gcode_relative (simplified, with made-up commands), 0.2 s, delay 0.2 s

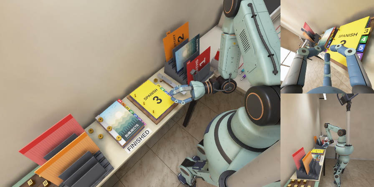R 315 32 114, 60 78 -17, 8 -27 -96, 18, tips 0 -17 146, 15 8 146, -14 8 146. Base. Camera 59 434 803, 45 -35 -82, -68 -73 -6

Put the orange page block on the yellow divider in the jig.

G91 G1 X14.7 Y47.4 Z19.7 A-6.3 B-5.4 C7.3 S19.6
